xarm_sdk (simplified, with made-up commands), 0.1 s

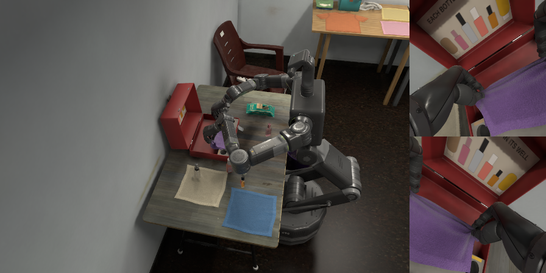R 536 -88 825, -5 8 -100, 100 1 -5, 0, tips 16 35 124, 21 50 125, 7 50 125, -12 47 121, -28 49 109. L 536 93 825, -5 -9 -100, -100 0 5, 0, tips 17 -36 125, 22 -52 126, 2 -49 125, -13 -46 122, -28 -49 109. Base. Camera 177 1463 2257, 20 -68 -71, -97 -24 -4
right.set_servo_cartesian([536.3, -87.9, 824.7, -177.1, -4.8, 90.3])
right.set_gripper_position(1)
right.move_thumb(15.6, 34.8, 124.4)
right.move_index(21.5, 49.7, 125.5)
right.move_middle(6.9, 50.1, 125.2)
right.move_ring(-12.5, 47.3, 121.2)
right.move_little(-27.6, 48.6, 109.4)
left.set_servo_cartesian([536.3, 93.3, 825.3, 177.2, -4.9, -89.5])
left.set_gripper_position(0)
left.move_thumb(16.7, -36.0, 125.4)
left.move_index(22.2, -52.1, 126.2)
left.move_middle(2.3, -48.6, 125.0)
left.move_ring(-12.5, -46.5, 121.8)
left.move_little(-27.7, -49.2, 109.2)
base.move(0.0, 0.0, 0.0)

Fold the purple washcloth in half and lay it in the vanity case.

right.set_servo_cartesian([547.0, -87.6, 816.5, -176.2, -5.0, 90.3])
right.set_gripper_position(0)
right.move_thumb(21.6, 78.9, 99.5)
right.move_index(17.4, 23.2, 110.9)
right.move_middle(4.8, 38.2, 118.2)
right.move_ring(-12.4, 47.6, 121.2)
right.move_little(-27.5, 49.4, 109.4)
left.set_servo_cartesian([548.0, 93.6, 817.1, 176.4, -4.8, -89.7])
left.move_thumb(21.7, -83.9, 97.2)
left.move_index(17.3, -23.2, 111.2)
left.move_middle(4.9, -37.4, 119.0)
left.move_ring(-12.5, -47.2, 121.7)
left.move_little(-27.5, -49.5, 109.1)
